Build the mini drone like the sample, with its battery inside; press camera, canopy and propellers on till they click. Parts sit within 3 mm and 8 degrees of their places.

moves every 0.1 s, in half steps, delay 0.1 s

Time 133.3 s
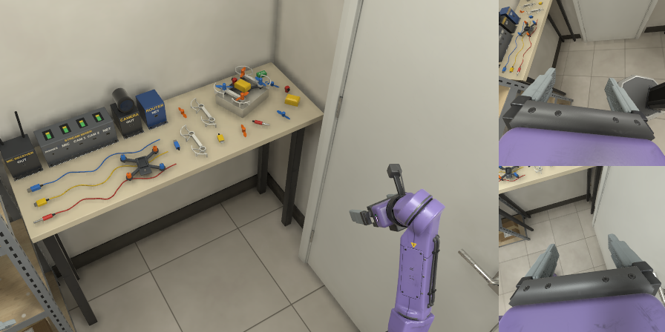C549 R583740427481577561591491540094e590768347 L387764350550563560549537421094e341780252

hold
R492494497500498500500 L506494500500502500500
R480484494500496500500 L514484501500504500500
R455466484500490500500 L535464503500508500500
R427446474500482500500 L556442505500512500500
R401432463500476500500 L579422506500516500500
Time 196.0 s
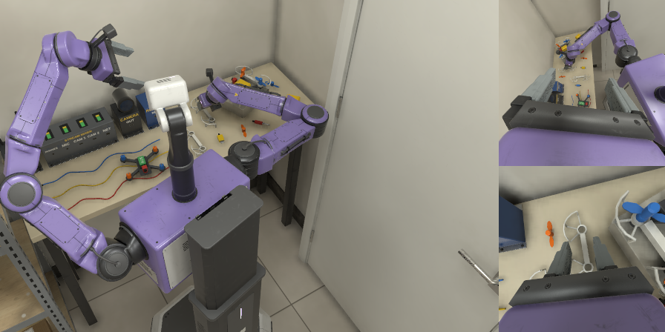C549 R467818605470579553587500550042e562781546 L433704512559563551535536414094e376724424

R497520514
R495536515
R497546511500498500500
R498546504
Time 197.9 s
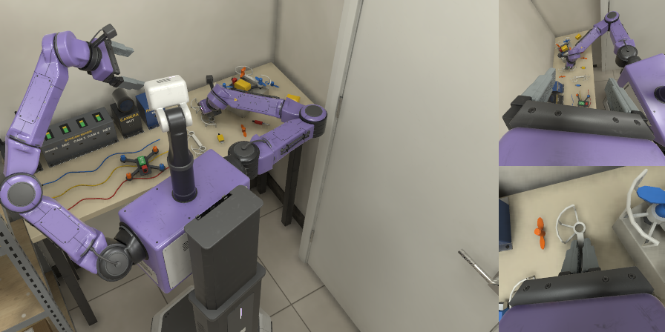C549 R467827608468579553586500551010e562782547 L433704512559563551535536414094e376724424

R487424482
R473406468500502500500
R461394455
R447390440500504500500
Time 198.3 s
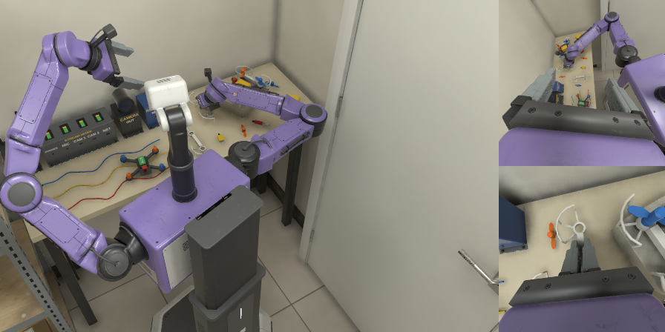C549 R464815605469579553586500551010e560782549 L433704512559563551535536414094e376724424

R441392430500504500500
R432402421500504500500
R428412416500506500500
R422424409
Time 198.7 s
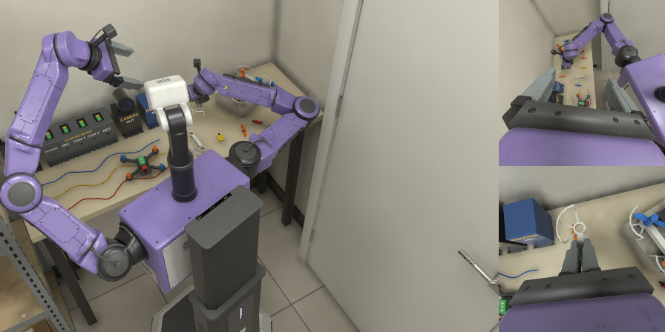C549 R455798594470579554587500549010e550779559 L433704512559563551535536414094e376724424

R417434405500506500500
R413446400500506500500e377458559
R411460397500506500500
R408476394500506500500
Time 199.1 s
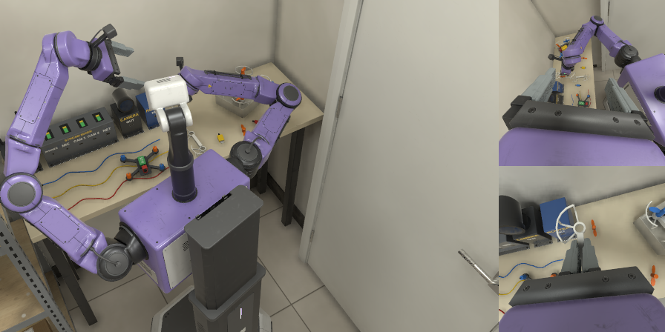C549 R442787579472579555589500546010e531772568 L433704512559563551535536414094e376724424

R408490392499506501500
R408504392500506500500
R409518393500506500500
R412534396500506500500
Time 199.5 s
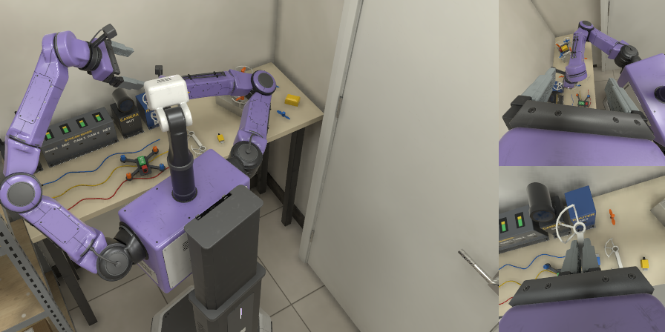C549 R427786562474579556590500543010e509764572 L433704512559563551535536414094e376724424

R415548399
R419564403499504501500
R424576412499504501500
R432586421499504501500
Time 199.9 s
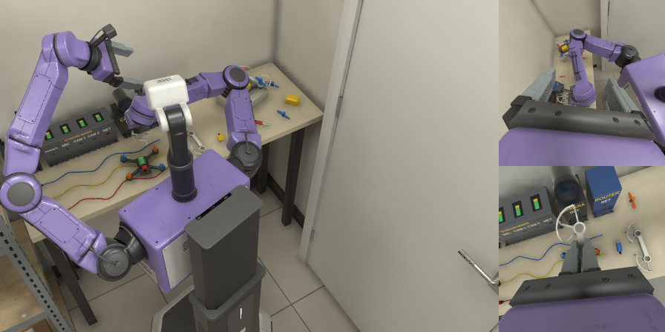C549 R414793546476579557592500540010e488762569 L433704512559563551535536414094e376724424

R442590431e403542475
R454584444500502500500e420548478
R463572457e440542482
R476554471
